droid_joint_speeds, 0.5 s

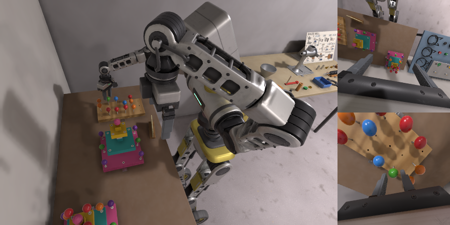R joints 69 64 -84 64 91 -71 40, 478 -488 97, 5 6 -100, 66 75 8, 36. L joints 166 30 -130 79 148 -112 37, 345 209 606, 0 0 -100, 0 100 0, 110. Torso joints 464. Base. Camera 451 530 962, -27 -65 -71, -95 29 9

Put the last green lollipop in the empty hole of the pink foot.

[-0.05, -0.04, 0.00, -0.05, 0.00, 0.05, -0.02, 0.67, 0.00, 0.00, 0.00, 0.00, 0.00, 0.00, 0.00, 0.00, 0.000, 0.000, 0.000, 0.000]
